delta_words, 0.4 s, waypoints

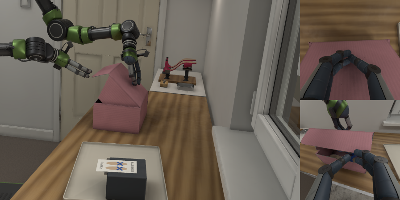R -241 326 1512, 88 43 18, 21 -1 -98, 8, tips 0 -7 145, 12 18 147, -12 19 147. L -33 367 1578, 27 96 -7, -24 0 -97, 0, tips 0 4 145, 12 -6 146, -12 -5 146. Base. Camera 555, 2 27 96, 100 -9 0

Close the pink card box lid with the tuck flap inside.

R right 14 up 42 away 75 tipnear 1 tipleft 6 close 8t500502500i500493500m500493500 L left 1 down 1 away 1 tipaway 0 open 1t500498499i500501499m500502499 B500500500
